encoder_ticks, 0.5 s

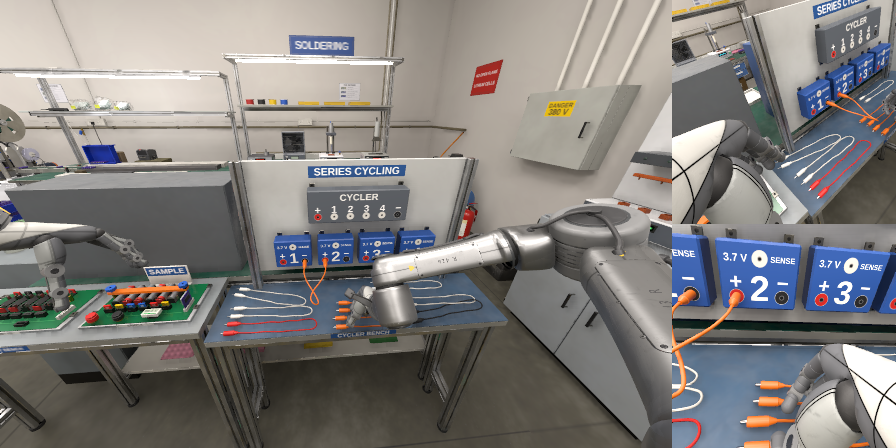R joints 87 55 -94 115 -141 58 -48, 610 -86 819, 17 45 -88, 93 -37 -1, 10, tips 17 32 122, 18 69 123, 7 47 80, -11 44 71. L joints 33 109 -19 118 125 -53 13, 513 400 1059, -12 -32 -94, -94 34 1, 104, tips 9 10 133, 25 -112 135, 6 -113 135, -11 -113 131. Torso joints 610. Base. Camera 146 -6 1340, 90 -7 -44, -8 -100 0
3036,2669,975,3360,446,2711,1506,10,17,32,122,18,69,123,7,47,80,-11,44,71,2420,3294,1830,3391,3475,1444,2192,104,9,10,133,25,-112,135,6,-113,135,-11,-113,131,610,0,0,2048

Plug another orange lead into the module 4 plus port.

3022,2668,947,3345,407,2647,1474,10,17,32,122,18,69,123,7,47,80,-11,44,71,2421,3294,1830,3390,3475,1443,2193,104,9,10,133,25,-112,135,6,-113,135,-11,-113,131,609,0,0,2048
